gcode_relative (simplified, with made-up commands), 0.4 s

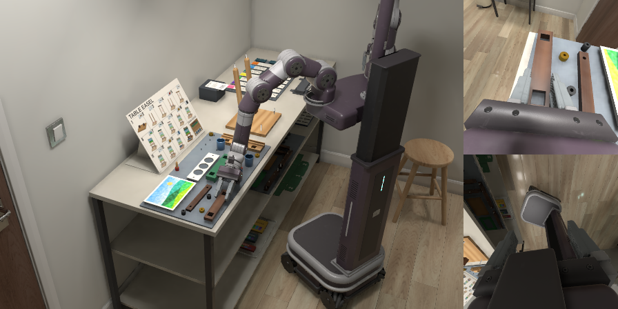R 226 -364 1066, -11 11 -99, -81 -58 2, 94. L 60 690 839, -45 71 -55, 85 53 -1, 35. Base. Camera -1256 1584 2112, 68 -48 -56, -58 -81 0

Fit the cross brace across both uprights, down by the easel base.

T2 G91 G1 X0.0 Y-1.3 Z29.5 A0.0 B0.0 C0.0 S25.0
